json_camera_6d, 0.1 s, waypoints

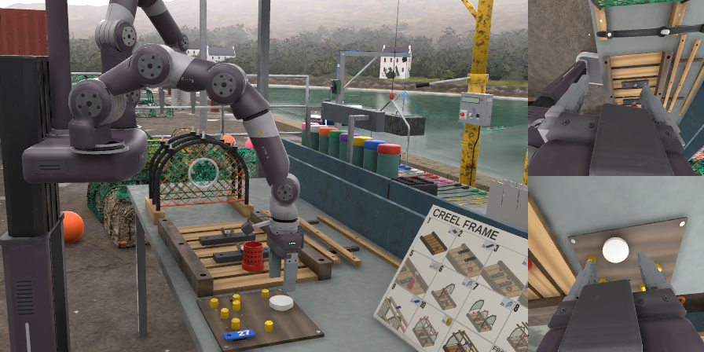R 43 247 1280, -3 98 21, 37 21 -91, 76. L -295 -226 1830, -2 98 21, 99 0 10, 94. Base. Camera 591, 2 -98 -21
{"right": {"position": [0.043, 0.247, 1.280], "rotation": [0.930, -0.051, 0.364, 0.366, 0.211, -0.907], "gripper": 0.076}, "left": {"position": [-0.295, -0.226, 1.830], "rotation": [-0.101, -0.214, 0.972, 0.995, -0.001, 0.103], "gripper": 0.094}, "base": [0.000, 0.000, 0.000]}

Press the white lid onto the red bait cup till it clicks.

{"right": {"position": [0.044, 0.247, 1.281], "rotation": [0.934, -0.054, 0.354, 0.358, 0.205, -0.911], "gripper": 0.076}, "left": {"position": [-0.295, -0.226, 1.831], "rotation": [-0.101, -0.214, 0.972, 0.995, 0.000, 0.103], "gripper": 0.094}, "base": [0.000, 0.000, 0.000]}
